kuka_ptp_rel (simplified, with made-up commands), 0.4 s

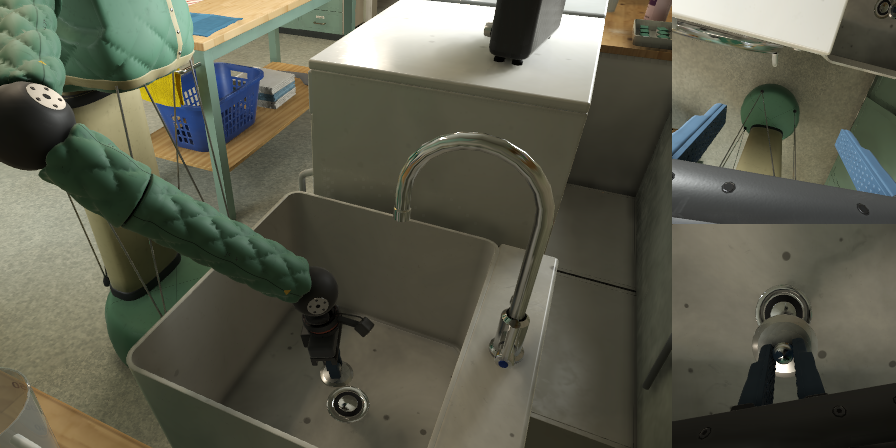R joints 77 45 -121 76 85 -39 19, 840 -408 669, 17 6 -98, 32 -95 0, 19. L joints 108 32 -86 125 109 -92 94, 543 -2 1284, 0 0 -100, 0 -100 0, 110. Torso joints 771. Camera 1124 -1002 1507, -35 73 -59, 90 43 0

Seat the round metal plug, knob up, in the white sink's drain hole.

R: PTP_REL {A1 -6.09, A2 -5.54, A3 1.54, A4 -10.64, A5 4.26, A6 3.00, A7 -5.66}
R: GRIP(0.0)
L: PTP_REL {A1 0.00, A2 -0.04, A3 -0.01, A4 0.06, A5 -0.03, A6 0.03, A7 0.08}
